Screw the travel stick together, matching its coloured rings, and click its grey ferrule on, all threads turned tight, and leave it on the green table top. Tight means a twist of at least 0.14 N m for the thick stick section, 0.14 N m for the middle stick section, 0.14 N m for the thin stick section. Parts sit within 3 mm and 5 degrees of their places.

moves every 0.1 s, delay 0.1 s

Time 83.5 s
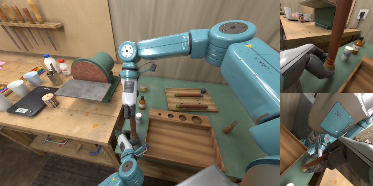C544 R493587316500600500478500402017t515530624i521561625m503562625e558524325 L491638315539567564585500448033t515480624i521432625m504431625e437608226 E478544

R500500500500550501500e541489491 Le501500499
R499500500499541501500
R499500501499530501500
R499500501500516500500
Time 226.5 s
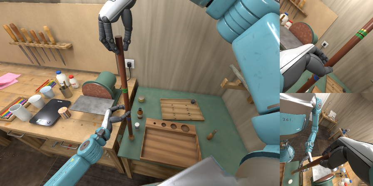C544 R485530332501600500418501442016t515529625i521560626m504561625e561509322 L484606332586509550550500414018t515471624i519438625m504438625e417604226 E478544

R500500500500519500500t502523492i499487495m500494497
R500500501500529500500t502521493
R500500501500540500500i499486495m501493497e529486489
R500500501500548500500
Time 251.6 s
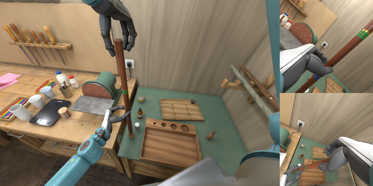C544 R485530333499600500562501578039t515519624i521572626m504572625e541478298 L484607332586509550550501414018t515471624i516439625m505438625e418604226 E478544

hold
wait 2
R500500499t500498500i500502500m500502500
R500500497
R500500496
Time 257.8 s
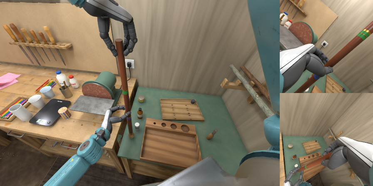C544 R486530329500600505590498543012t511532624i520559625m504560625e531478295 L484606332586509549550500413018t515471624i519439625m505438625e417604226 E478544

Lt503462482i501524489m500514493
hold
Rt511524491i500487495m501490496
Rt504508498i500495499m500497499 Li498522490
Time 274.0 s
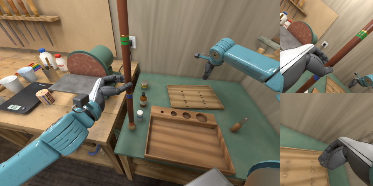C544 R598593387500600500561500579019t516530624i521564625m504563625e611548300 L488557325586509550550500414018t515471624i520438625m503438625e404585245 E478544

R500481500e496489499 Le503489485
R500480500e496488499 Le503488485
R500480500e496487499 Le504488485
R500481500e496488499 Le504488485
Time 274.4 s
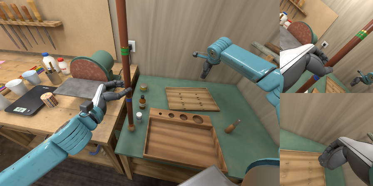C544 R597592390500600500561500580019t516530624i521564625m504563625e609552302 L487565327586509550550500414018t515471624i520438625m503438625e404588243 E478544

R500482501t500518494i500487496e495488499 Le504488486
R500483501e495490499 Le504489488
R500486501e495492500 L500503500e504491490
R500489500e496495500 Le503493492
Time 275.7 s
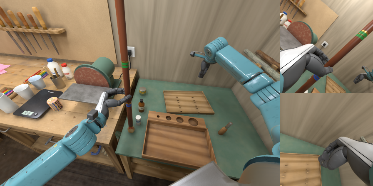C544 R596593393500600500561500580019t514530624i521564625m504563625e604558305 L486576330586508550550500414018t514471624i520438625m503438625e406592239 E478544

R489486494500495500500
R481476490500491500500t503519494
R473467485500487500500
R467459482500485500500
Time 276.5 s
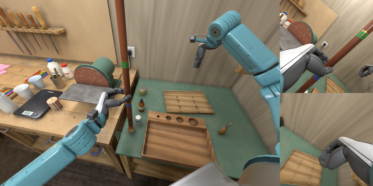C544 R574567381500600500530500595019t515530624i521564625m504563625e606552304 L486576330586508550550500414018t514471624i520438625m503438625e406592239 E478544

R462453479500481500500
R462453479499482500500e488477514
R462453479499482501500e491466512
R462453479499482501500e492462509
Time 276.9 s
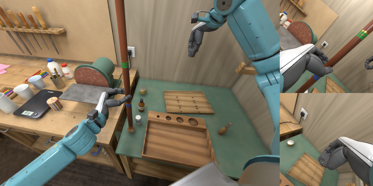C544 R556544370500600500500500600019t515530624i521564625m504563625e601542311 L486576330586508550550500414018t514471624i520438625m503438625e406592239 E478544

R462453478500482500500e488460509
R462453479500482500500e486459508
R463454479499482501500e485458505 Le500502499
R463453479499482501500e483456502
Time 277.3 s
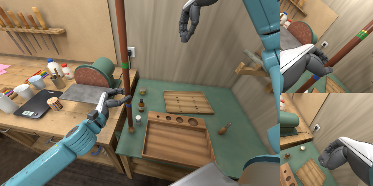C544 R540524361501600500473500596019t515530624i521564625m504563625e595525315 L486577331586508550550500414018t514471624i520438625m503438625e406592239 E478544

R463452479500482501500e481455499
R462452479500482501500e478456497
R462452479500482501500e473460497
R462453479500483501500e469461495
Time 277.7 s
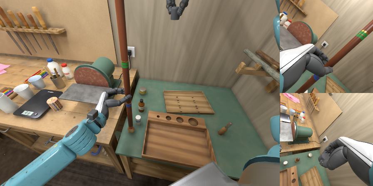C544 R524504352500600499449501586019t515530624i521564625m504563625e585506314 L486576330586509550550500414018t514471624i520438625m503438625e406592239 E478544

R462455478500485500500e466463493
R460457477501487500500e461465492
R459461477501491500500e462465487
R459468477500495501500e464469484
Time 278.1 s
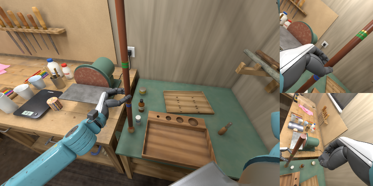C544 R507486342501600500434501575019t515530624i521564625m504563625e569491310 L486576330586508550550500414018t514471624i520438625m503438625e406592239 E478544

R461475478500498501500e466476484
R464486480
R470495483
R478502488
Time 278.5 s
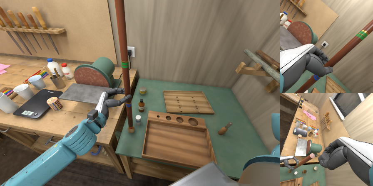C544 R493478334500600500432500573019t515530624i521564625m504563625e558483305 L486576330586508550550500414018t514471624i520438625m503438625e406592239 E478544

R485505492
R492505496
R496503499
hold
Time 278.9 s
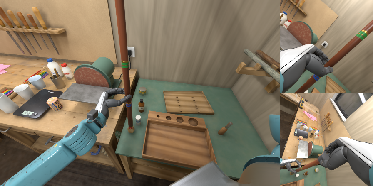C544 R488480331500600500432500574019t515530624i521564625m504563625e554483305 L486576330586508550550500414018t514471624i520438625m503438625e406592239 E478544

hold
R500501500
hold
hold
hold
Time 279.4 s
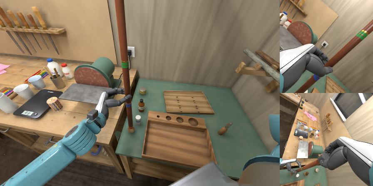C544 R487480331500600500432500574019t515530624i521564625m504563625e554483305 L486576330586509550550500414018t514471624i520438625m503438625e406592239 E478544

hold
R501501500
R503503499500499500500
R503505499
R503505500
R502505500
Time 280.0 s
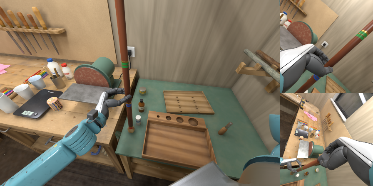C544 R488482330500600500432500573019t515530624i521564625m504563625e556484306 L486576330586509550550500414018t514471624i520438625m503438625e406592239 E478544

R500505500
R500505500t503519495i499487496m500494498
R500505501
R500506501
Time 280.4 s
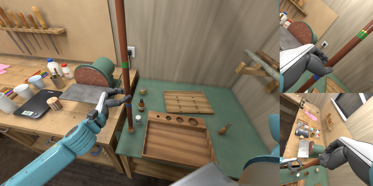C544 R489483330500600500432500573019t516530624i521564625m504563625e557485307 L486576330586509550550500414018t514471624i520438625m503438625e406592239 E478544

R500506501
R500505500500500501500t501516495i499488496m501495498
R500505500t501514496i499490497m501496499
R500506501
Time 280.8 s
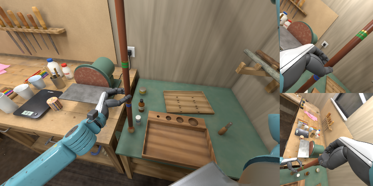C544 R489486330499600500432499573021t516528625i521565625m504564625e559487308 L486576330586509550550500414018t514471624i520438625m503438625e406592239 E478544

R500507501t501517495i499489497
R500500501t501519494i499488496m500495498 L500500501500500500500i500525488
Ri499487496
hold
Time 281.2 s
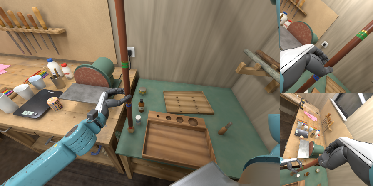C544 R489486330499600500432499573022t516528624i521565625m503564625e559487308 L486576330586509550550499414018t514471624i521439625m503438625e406592239 E478544

Rm501494498
hold
hold
R499501501t501516496i500489497m500495498
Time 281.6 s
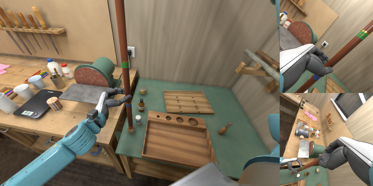C544 R489486330499600500432499573022t516527624i521565625m504564625e559487308 L486576330586509550550499414018t514471624i521439625m503438625e406592239 E478544

R499502501t501518495i500488496
R500503501t501520494i499487496m500494498
Rt501522494i499486496
R500503501t501522493m501494498
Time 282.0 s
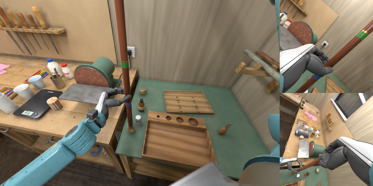C544 R489486330499600500432499573021t516528624i522565625m503564625e559487308 L486576330586509550550499414018t514471624i521439625m503438625e406592239 E478544

hold
Rt501521493
R501502501
hold
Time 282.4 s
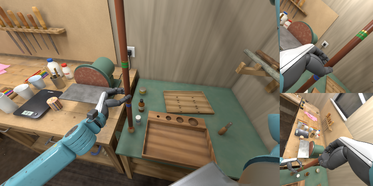C544 R489486330499600500432499573021t516528624i522565625m504564625e559487308 L486576330586509550550499414018t514471624i521439625m503438625e406592239 E478544

R500501500
hold
R499501499
R499499500
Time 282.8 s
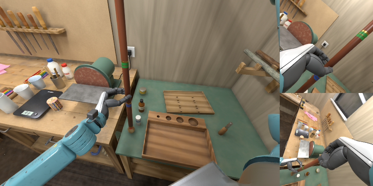C544 R489486330499600500432499573021t516528624i522565626m504564625e559487308 L486576330586509550550499414018t514471624i521439625m503438625e406592239 E478544

R498500501
R499502501t501517495i498488496
R500503500t501514496i498489497m501495498
R501503500t501515496
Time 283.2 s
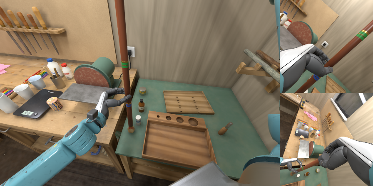C544 R488486330499600500432499573022t516528624i522565626m504564625e559487308 L486576330586509550550499414018t514471624i521439625m503438625e406592239 E478544

Rt501518495i499488496m500494498 Lt501462483
R500503501t501520494i499486495
R499504501t502521493m500493498
hold
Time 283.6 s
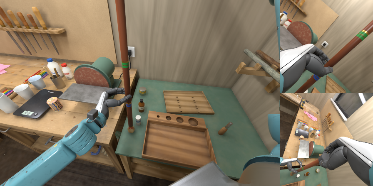C544 R488486330499600500431499573021t515527624i522564625m503564625e559487309 L486576330586509550550499414018t514471624i521439625m503438625e406592239 E478544

R500504501
R500504501
R500502500t502520494
R500502499t501514496i499489497m501495498
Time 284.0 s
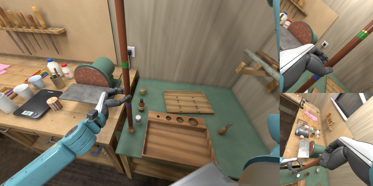C544 R488487330499600500432499573021t516528624i522565625m503564625e559488309 L486576330586509550550499414018t514471624i521439625m503438625e406592239 E478544

R500502499500500499500
R500503500
R500504501
R500504501
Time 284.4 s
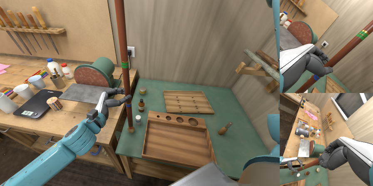C544 R488489330500600500432500573022t516528624i522565625m504565625e559488309 L486576330586509550550499414018t514471624i521439625m503438625e406592239 E478544

R500503500
R500503500
R500504500
R500504500
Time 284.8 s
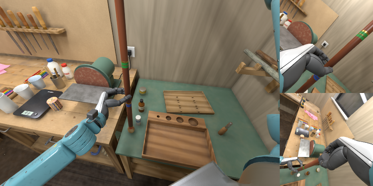C544 R488490330500600500432500573022t515528624i522565625m504565625e560489310 L486576330586509550550499414018t514471624i521439625m503438625e406592239 E478544

R500504500
R500504500
R500504500
R500504501t501516496i499488496m501494498
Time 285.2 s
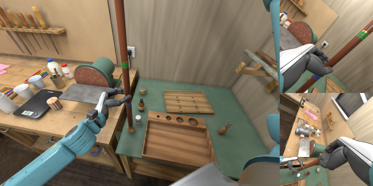C544 R488491330499600500432499573022t515528624i522565625m504565625e561490311 L486576330586509550550499414018t514471624i521439625m503438625e406592239 E478544

R500504501t502518495i498487496m501493498
R500505501t502521494i498486496
R500504501
R500504501500500499500
Ri499485495
R500503501
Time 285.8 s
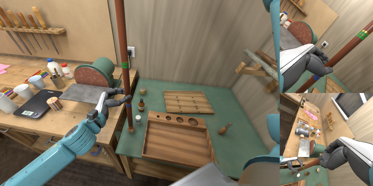C544 R488491330499600501432499573022t515528624i521565625m504565625e561490311 L486576330586509550550499414018t514471624i521439625m503438625e406592239 E478544

R500503502500500500500
R500500501 L500500501500500500500
hold
hold
hold
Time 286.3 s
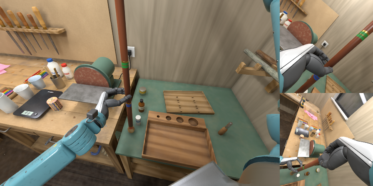C544 R488491330499600501432499573022t515528624i521565625m504565626e561490310 L486576330586509550550499414018t514471624i521439625m503438625e406592239 E478544

hold
Rt502520494i499486496 Lt502462482i499524489
Rt501510498i500493498m500496499
Rt500499500i500500499m500501500
Ri500501500 L500500500
Rt500499500i500502500m500502500
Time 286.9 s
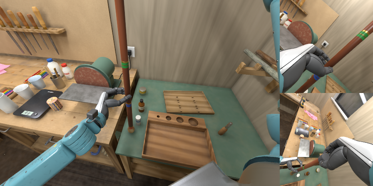C544 R488491330499600501432499573026t515526624i521567625m504566626e561490310 L486576330586509550550499414018t515471624i523439625m503438625e406592239 E478544

Rt500499500i500502500m500502500
Rt500497500i500503500m500503500
Rt500494500i500506500m500507500
Rt500495500
hold
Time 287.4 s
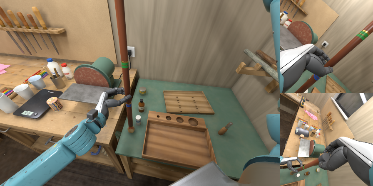C544 R488491330500600501432499573035t515522624i521572625m504572626e561490310 L486576330586509550550499414018t515471624i523439625m503438625e406592239 E478544

Rt500499500
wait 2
L500501500
hold
R500498500
R500495500 Lt502462482
R500490499
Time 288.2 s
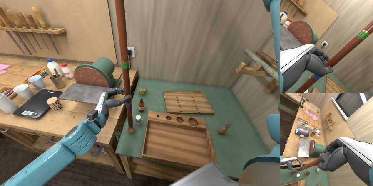C544 R488490330499600501432499573039t515520624i521573625m504574626e560489310 L486576330586509550550499414018t515471624i523439625m503438625e406592239 E478544

R501486499
R501486499
R500489500499501500500
R500494500
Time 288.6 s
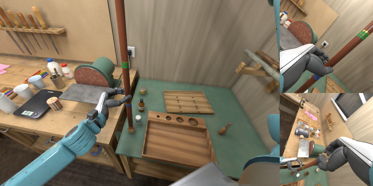C544 R489486330499600501432499573039t515520624i521573625m504574626e559487308 L486576330586509550550499414018t515471624i523439625m503438625e406592239 E478544

R500498500500500500500
hold
hold
hold
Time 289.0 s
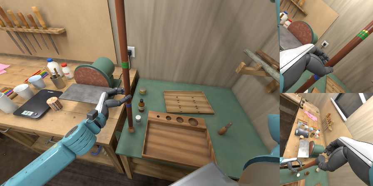C544 R489484329499600500432500573039t515520624i521573625m504574626e558486308 L486576330586509550550499414018t515471624i523439625m503438625e406592239 E478544

Rt500501500m501498499
R500499501t500506500i500495500m501494499
R500499501500500501500
Rt500505500i500495500m500495500
Rt500504500i500495500m500496500
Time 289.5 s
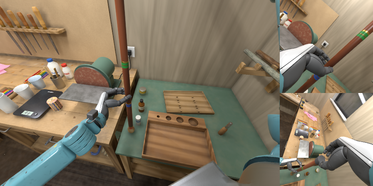C544 R489484330498600500432499573028t515525624i521569625m504568625e558486308 L486576330586509550550499414018t515471624i523439625m503438625e406592239 E478544

Rt500504500i500495500m500496500
Rt500504500i500495500m500496500
Rt500505500i500495500m500496500 Lt503461482i497525488m502514493
Rt500504500i500495500m500496500
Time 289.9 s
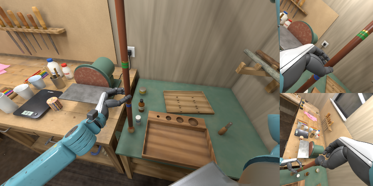C544 R489484330498600500432499573017t515530624i521562625m504563625e558486308 L486576330586509550550499414018t516471624i522439625m504438625e406592239 E478544

R500501500t500505500i500495500m500496500
Rt500505500i500495500m500496500
R500502500t500505500i500495500m500496500
R500503500t500505500i500494500m500496500
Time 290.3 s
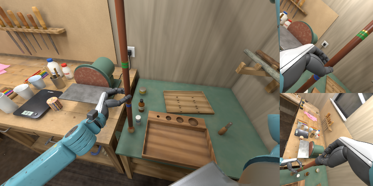C544 R489484330498600500432499573006t515536625i521556626m504558625e558486308 L486576330586509550550499414018t515471624i521439625m506438625e406592239 E478544

R500504501t500505500i500494500m500496500
R500504501t500505500m500495500
R500505500t500504500m500495500
R500506500t500505499i499496499m500499500
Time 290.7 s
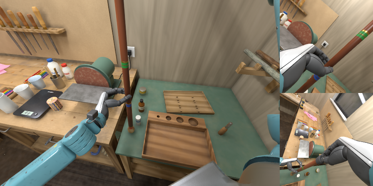C544 R489486330498600500432499573000t515541625i522552626m504552625e559487309 L486576330586509550550499414018t515471624i520439625m506438625e406592239 E478544

R500508501t501512495i499491496m500498498
R499509502t501517493i498487494m500496497
R499510503t503525488i498482491m500493496
hold
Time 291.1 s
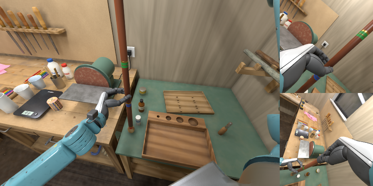C544 R488486329498600500432498573000t513544624i520550625m504550624e559488309 L486576331586509550550499414018t516471624i520439625m506438625e406592239 E478544

hold
R500510503
hold
hold
hold
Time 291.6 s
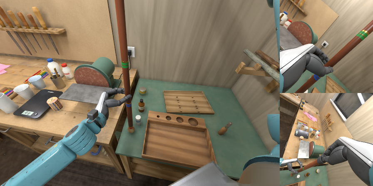C544 R488486329497600501432498573000t513545623i520550625m504550624e559488309 L486576331586509550550499414018t515471624i520439625m506438625e406592239 E478544

hold
R500511503
R500513504
R500514504
R499516504
R499518505499500497500
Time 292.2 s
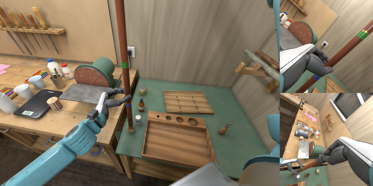C544 R488486329497600501432497573000t513545623i520550625m504550624e560488310 L486576331586509550550499414018t515471624i520439625m506438625e406592239 E478544

R499520505
R499521506
R500523506
R500525507
R499527507
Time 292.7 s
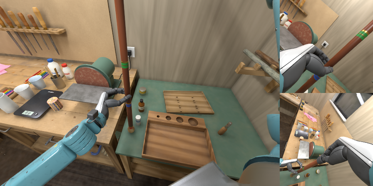C544 R488486329496600501432497573000t513545623i520550625m504550624e560489310 L486577331586509550551499414018t515471624i520439625m506438625e406592239 E478544

R499501504500500500500 L500501503
hold
hold
R501502499 L500501499
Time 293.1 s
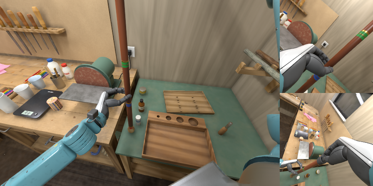C544 R488486330495600501432496573000t513545623i520550625m504550624e560488309 L486576331586508550550499414018t516471624i520439625m506438625e406592239 E478544

hold
hold
R500502502i499483492
R500500502499500499500t504513494i500492496m500501499
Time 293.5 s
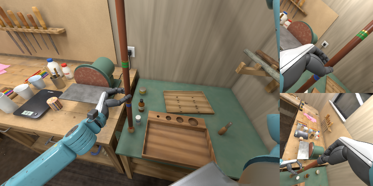C544 R488486329495600501432496573000t513545623i520550625m504550624e560489310 L486576331586508550550499414018t516471624i520439625m506438625e406592239 E478544

R500498503499500498500t503491500i501510500m500514501
R499496504499500497500t502474501i501523500m499522501
R499495503t501472502i500522500m500521502
Ri500516500m501513501
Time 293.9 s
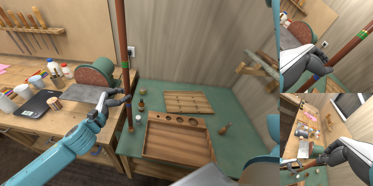C544 R488485330498600500432499573010t515537623i522560625m504563624e558488309 L486576331586508550550499414018t516471624i520439625m506438625e406592239 E478544

R500499500500500499500 Lt504461482i499524489m499513494
hold
hold
hold
